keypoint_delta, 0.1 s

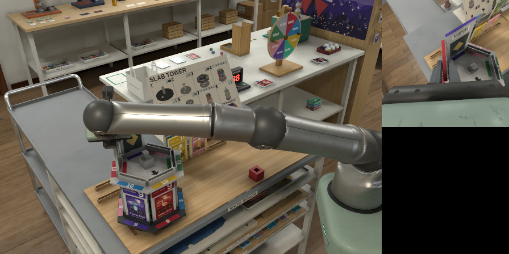R -226 564 853, -9 71 70, 99 0 12, 13. Base. Camera 1741, -1 53 85, 100 2 0

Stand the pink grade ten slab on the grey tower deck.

R501499495483500497517500501
